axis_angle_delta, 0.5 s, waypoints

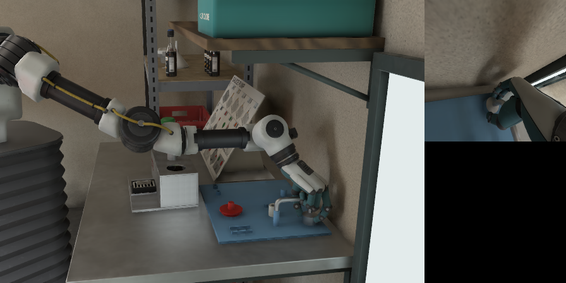R 460 -743 33, 0 0 -100, 23 -97 0, 30, tips 15 24 124, 24 70 126, 6 68 125, -10 40 63, -21 39 57. Base. Camera -421 -1267 517, 69 67 -29, 70 -72 0

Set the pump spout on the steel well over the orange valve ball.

position: 0.0 4.3 4.1; rotation: 0.02 0.03 1.00 1.5; gripper: 1.4; thumb: 0.2 1.8 -0.4; index: -0.1 -1.1 -0.3; middle: 0.0 -0.9 -0.2; ring: 0.0 0.0 -0.5; little: 0.0 0.0 -0.4
base: 0.0 0.0 0.0
